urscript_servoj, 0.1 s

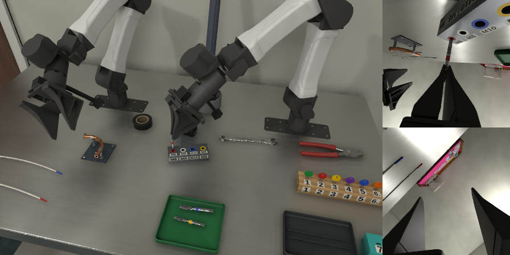R joints -25 -33 154 -1 52 18, 353 -307 117, 88 27 -39, -1 83 56, 75. L joints 60 -3 129 4 98 9, 272 -37 83, 50 -59 -63, 75 66 -4, 5. Camera 859 136 621, -75 -17 -64, -22 98 0
servoj([-0.4288, -0.5844, 2.6884, -0.0184, 0.9132, 0.3215]) # right
rq_move(0) # right
servoj([1.0509, -0.0573, 2.2598, 0.0616, 1.7069, 0.1615]) # left
rq_move(239) # left

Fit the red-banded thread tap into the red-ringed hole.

servoj([1.0508, -0.0524, 2.2607, 0.0554, 1.7069, 0.1615]) # left
rq_move(255) # left
